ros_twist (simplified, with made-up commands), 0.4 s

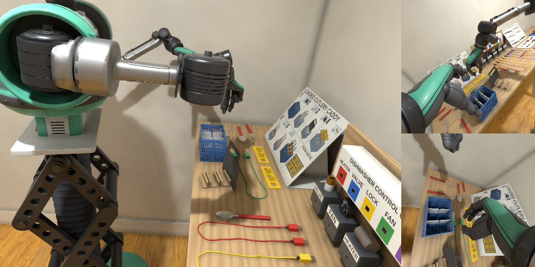R 506 120 224, 3 -3 -100, 71 71 0, 17, tips 15 31 124, 24 63 125, 6 63 126, -10 41 66, -21 39 60. L 399 273 307, 7 -49 -87, -73 57 -38, 96, tips 15 12 123, 21 -106 124, 4 -106 125, -13 -107 122, -28 -104 102. Base. Camera 152 -796 583, 25 87 -43, 97 -24 7

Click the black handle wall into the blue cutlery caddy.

right_twist: {linear: {x: 0.003, y: -0.171, z: -0.030}, angular: {x: 0.03, y: -0.08, z: -1.12}}
right_gripper: {position: 0.017}
right_thumb: {thumb_x: 0.000, thumb_y: 0.000, thumb_z: 0.000}
right_index: {index_x: 0.000, index_y: 0.000, index_z: 0.000}
right_middle: {middle_x: 0.000, middle_y: 0.000, middle_z: 0.000}
right_ring: {ring_x: 0.000, ring_y: 0.000, ring_z: 0.000}
right_little: {little_x: 0.000, little_y: 0.000, little_z: 0.000}
left_twist: {linear: {x: 0.000, y: 0.000, z: 0.000}, angular: {x: 0.00, y: 0.00, z: 0.00}}
left_gripper: {position: 0.096}
left_thumb: {thumb_x: 0.000, thumb_y: 0.000, thumb_z: 0.000}
left_index: {index_x: 0.000, index_y: 0.000, index_z: 0.000}
left_middle: {middle_x: 0.000, middle_y: 0.000, middle_z: 0.000}
left_ring: {ring_x: 0.000, ring_y: 0.000, ring_z: 0.000}
left_little: {little_x: 0.000, little_y: 0.000, little_z: 0.000}
cmd_vel: {linear: {x: 0.000, y: 0.000}, angular: {z: 0.000}}
